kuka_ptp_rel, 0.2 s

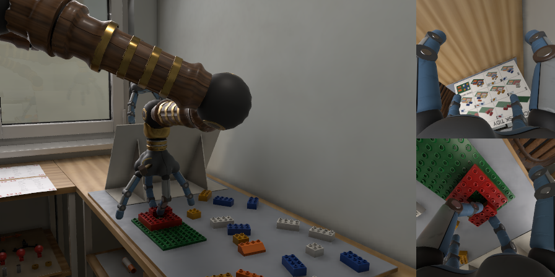R joints 31 69 -109 114 62 -83 -2, 506 -10 53, 0 0 -100, -1 100 0, 25, tips 0 -21 178, 116 0 177, 0 23 178, -116 0 177. L joints -6 81 85 78 -70 -104 132, 725 556 253, 10 -23 -97, 92 38 0, 195, tips 0 110 179, 110 0 179, 0 -110 179, -110 0 179. Torso joints 364. Base. Camera 33 -1056 469, 52 84 -18, 85 -52 2

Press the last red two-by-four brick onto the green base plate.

R: PTP_REL {A1 0.22, A2 -0.44, A3 -0.65, A4 -0.24, A5 -0.66, A6 0.42, A7 -0.10}
R: GRIP(9.7)
